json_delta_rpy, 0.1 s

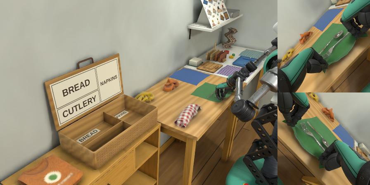R 380 -126 823, 2 2 -100, 97 25 2, 0, tips 13 36 123, 21 45 124, 3 45 124, -13 47 121, -28 49 110. L 380 47 835, 0 0 -100, -97 25 -1, 0, tips 15 -41 126, 22 -47 125, 3 -48 126, -13 -47 122, -28 -49 109. Base. Camera -127 1666 1712, 53 -71 -46, -80 -60 0

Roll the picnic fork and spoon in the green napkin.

{"right": {"position": {"x": 0.2, "y": 0.3, "z": 3.8}}}
